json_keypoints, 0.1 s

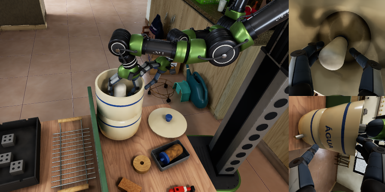R 547 58 246, 73 51 -45, 37 26 89, 96, tips 0 -57 146, 12 56 146, -12 56 146. L 650 134 230, 27 3 -96, -95 -12 -28, 64, tips 0 41 146, 12 -40 147, -12 -39 147. Base. Camera 640 788 806, -11 -74 -67, -99 5 10
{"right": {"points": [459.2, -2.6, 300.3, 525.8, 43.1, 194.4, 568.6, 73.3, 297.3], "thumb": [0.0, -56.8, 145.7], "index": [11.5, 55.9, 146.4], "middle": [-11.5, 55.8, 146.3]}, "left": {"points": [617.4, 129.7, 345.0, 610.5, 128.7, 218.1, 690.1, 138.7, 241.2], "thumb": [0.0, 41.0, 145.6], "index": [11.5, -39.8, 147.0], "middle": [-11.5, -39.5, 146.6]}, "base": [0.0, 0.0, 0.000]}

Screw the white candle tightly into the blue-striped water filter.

{"right": {"points": [458.8, -3.1, 289.8, 523.7, 41.8, 186.3, 564.9, 70.4, 273.5], "thumb": [0.0, -56.6, 145.2], "index": [11.5, 27.6, 145.6], "middle": [-11.5, 28.1, 145.5]}, "left": {"points": [622.9, 117.0, 344.3, 615.4, 112.8, 217.4, 685.4, 154.2, 239.9], "thumb": [0.0, 41.5, 145.6], "index": [11.5, -40.6, 147.0], "middle": [-11.5, -39.6, 146.6]}}
